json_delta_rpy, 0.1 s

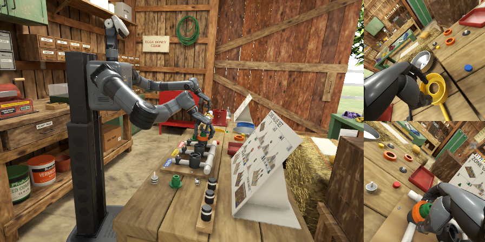R 555 -98 81, 1 0 -100, 96 -29 1, 50, tips 11 12 123, 26 78 124, 6 80 125, -13 40 59. L 610 357 129, -1 1 -100, -98 18 1, 16, tips 17 -24 123, 26 -69 124, 6 -44 75, -13 -40 66. Base. Camera 411 -1171 431, 2 97 -25, 100 -1 4

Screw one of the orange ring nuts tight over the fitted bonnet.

{"right": {"position": {"x": -0.2, "y": 1.4, "z": 0.6}, "rotation": {"roll": 0.0, "pitch": -0.2, "yaw": 7.9}, "grip": 0.37, "thumb": {"thumb_x": 2.5, "thumb_y": -0.3, "thumb_z": 0.3}, "middle": {"middle_x": 0.0, "middle_y": -1.2, "middle_z": 0.7}}}
